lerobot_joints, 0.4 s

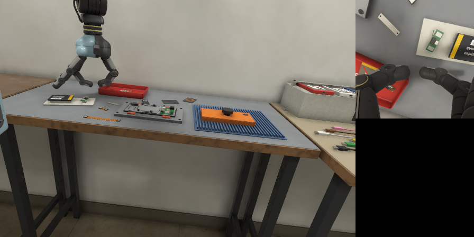R joints 46 45 43 108 137 -45 99, 674 -151 47, 0 0 -100, -20 98 0, 15, tips 0 -20 157, 30 122 160, 0 18 160, -30 122 160. Torso joints 475. Camera -128 -285 254, 90 -21 -37, -19 -98 10
{"j1.pos": 46.4, "j2.pos": 44.6, "j3.pos": 43.4, "j4.pos": 108.3, "j5.pos": 137.3, "j6.pos": -45.0, "j7.pos": 99.5, "grip.pos": 10, "thumb_x.pos": 0.0, "thumb_y.pos": -20.4, "thumb_z.pos": 157.5, "index_x.pos": 30.3, "index_y.pos": 121.7, "index_z.pos": 159.7, "middle_x.pos": 0.0, "middle_y.pos": 17.9, "middle_z.pos": 160.2, "ring_x.pos": -30.3, "ring_y.pos": 121.7, "ring_z.pos": 159.7, "t1.pos": 474.6}

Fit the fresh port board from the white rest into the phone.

{"j1.pos": 44.0, "j2.pos": 39.5, "j3.pos": 39.6, "j4.pos": 116.4, "j5.pos": 140.3, "j6.pos": -38.9, "j7.pos": 119.3, "grip.pos": 10, "thumb_x.pos": 0.0, "thumb_y.pos": -20.8, "thumb_z.pos": 157.4, "index_x.pos": 30.3, "index_y.pos": 125.9, "index_z.pos": 155.7, "middle_x.pos": 0.0, "middle_y.pos": 18.0, "middle_z.pos": 160.2, "ring_x.pos": -30.3, "ring_y.pos": 125.9, "ring_z.pos": 155.7, "t1.pos": 475.0}
